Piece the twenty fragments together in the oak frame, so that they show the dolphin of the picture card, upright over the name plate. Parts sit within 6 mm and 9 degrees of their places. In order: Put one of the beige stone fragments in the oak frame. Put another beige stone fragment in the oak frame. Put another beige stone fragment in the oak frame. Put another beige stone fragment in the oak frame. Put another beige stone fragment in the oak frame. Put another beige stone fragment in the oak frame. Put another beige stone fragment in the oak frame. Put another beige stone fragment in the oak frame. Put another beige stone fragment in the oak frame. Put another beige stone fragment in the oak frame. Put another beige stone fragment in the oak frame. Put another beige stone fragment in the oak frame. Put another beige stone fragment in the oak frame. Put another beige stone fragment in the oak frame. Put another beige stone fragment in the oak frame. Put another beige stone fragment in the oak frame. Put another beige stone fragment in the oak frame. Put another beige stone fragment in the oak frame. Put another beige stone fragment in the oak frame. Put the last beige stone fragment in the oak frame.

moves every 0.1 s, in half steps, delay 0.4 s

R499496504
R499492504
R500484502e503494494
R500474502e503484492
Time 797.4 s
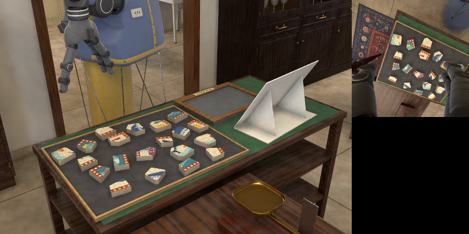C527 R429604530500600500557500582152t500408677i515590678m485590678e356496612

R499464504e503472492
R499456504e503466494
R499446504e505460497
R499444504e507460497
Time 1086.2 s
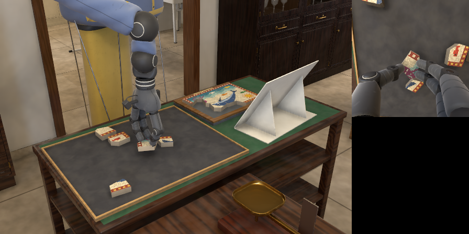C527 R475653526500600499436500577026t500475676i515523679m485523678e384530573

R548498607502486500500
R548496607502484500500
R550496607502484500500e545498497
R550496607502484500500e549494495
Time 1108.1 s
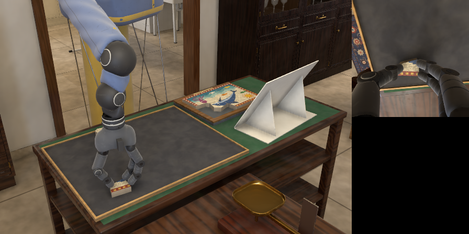C527 R455664478500600501590500543031t500472677i515523678m485529678e410539572

R499482506
R501466508
R507454517t500509498i500494498m500495499
R516448529
R527456549500498500500t500510497i500493498
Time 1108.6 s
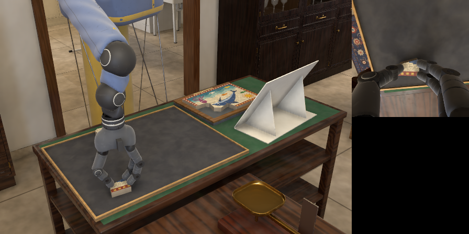C527 R455663478500600501590500543030t500473677i515524678m485527678e409538572

R545468566t500511496i500491497m500493498
R558482584500496500500t500512496m500492498
R568492599
R571498606502496500500i500490497e504496501
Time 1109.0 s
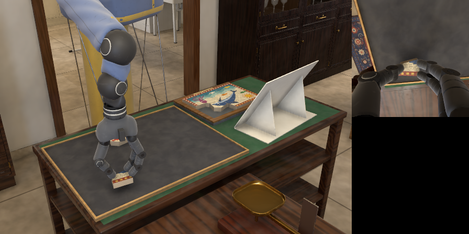C527 R458654482500600500590500543030t500473677i515524678m485528678e401532571

R573498606e516492500
R575496607502496498500
R573496606502494500500
R573496606
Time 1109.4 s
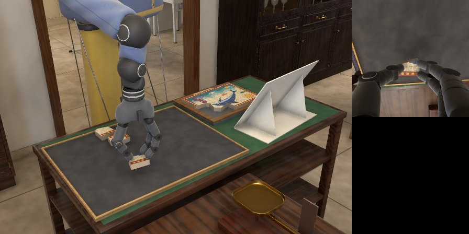C527 R471652500499600499589501545030t500473677i515524678m485528678e396529572

R574498609502496498500
R573498606502496498500e541502498
R573496606502496500500e553502500
R573494604502496500500e557504501
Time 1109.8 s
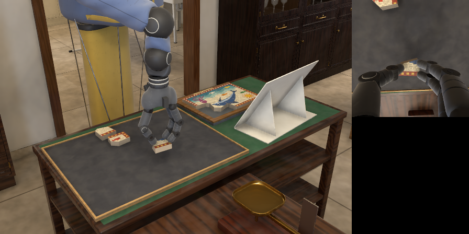C527 R488652522499600499587501549030t500473677i515524678m485528678e399529571

R573496606502496498500e555506500
R573496606500496498500e558506503
R571496606500494500500e568508504
R573496606e573510509
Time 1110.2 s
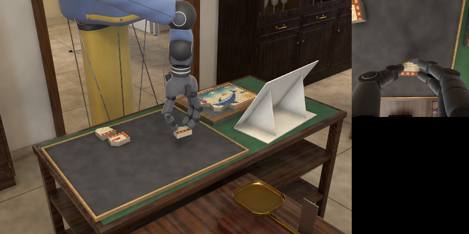C527 R505652544499600500586501551030t500473677i515524678m485528678e409529571

R573498604502496500500e577510512
R571500606502496500500e579512514
R571500604500496498500e578510516
R564506595500496498500e574516517
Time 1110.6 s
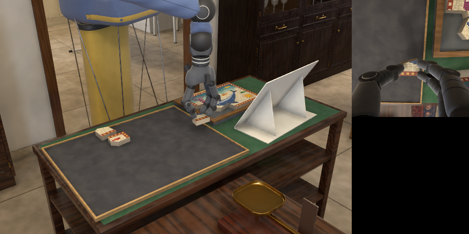C527 R522652566499600499584501554030t500473677i515524678m485528678e423529572

R556508581e568516518
R541512563502498500500e556516517
R531508547
R519506531500498498500
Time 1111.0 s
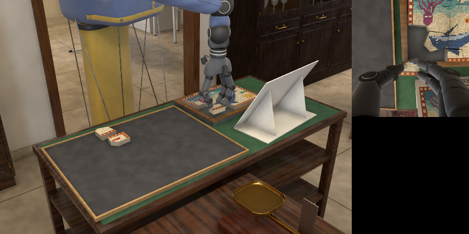C527 R538653588499600500583501556030t500473677i515524678m485528678e440531575

R511504520
R504500511
hold
hold
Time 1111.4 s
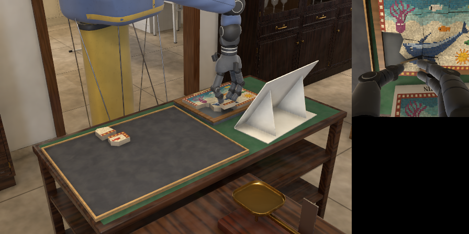C527 R547656600499600500582501557030t500473677i515524678m485528678e449533578

hold
R500496500500498500500
R500498500
R500502500
R500506502
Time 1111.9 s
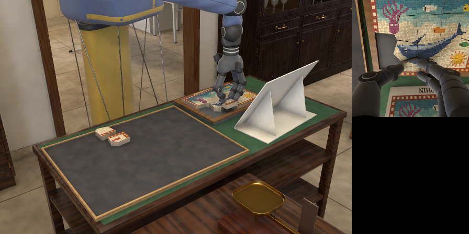C527 R548656602500600500582500558030t500473677i515524678m485528678e450534578

R499506504
R499506504
R497504504
R497502506
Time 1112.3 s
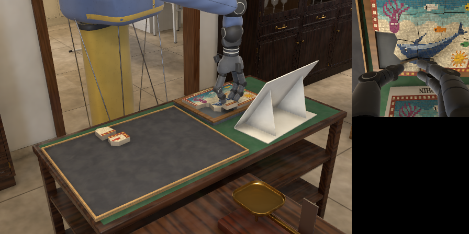C527 R548657601500600500581500559030t500473677i515524678m485528678e450534578

R499500508
R499500508500502500500
R499502506
R499506504
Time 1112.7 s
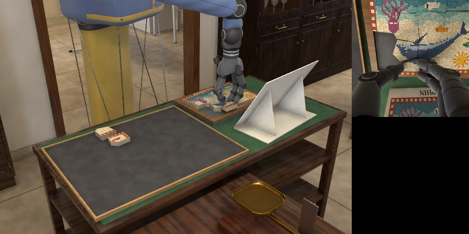C527 R548659602500600500581500559030t500473677i515524678m485528678e450535578

R500504502
R500502502
hold
hold
